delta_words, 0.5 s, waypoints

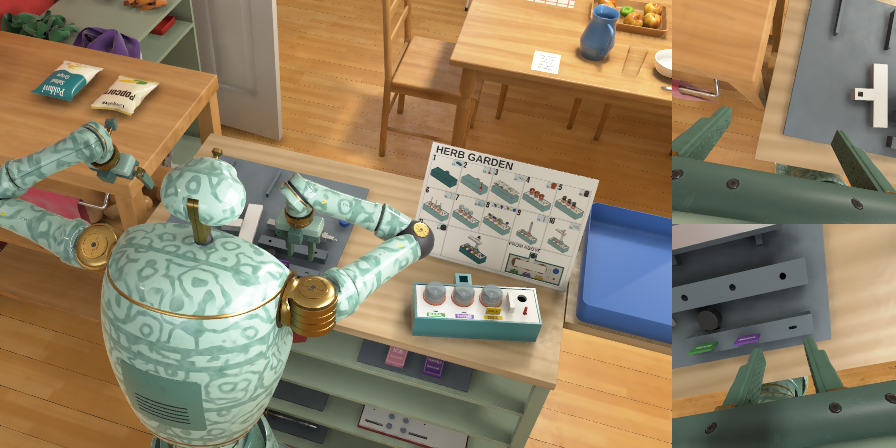R -65 1291 1158, 1 100 0, 96 -1 -28, 43. L -499 1164 1285, 14 90 41, 95 0 -30, 110. Base. Camera 1391, 1 72 70, 100 -2 0

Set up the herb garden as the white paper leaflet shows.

R left 44 down 26 away 15 cw 1 tipleft 1 L right 0 tipaway 0
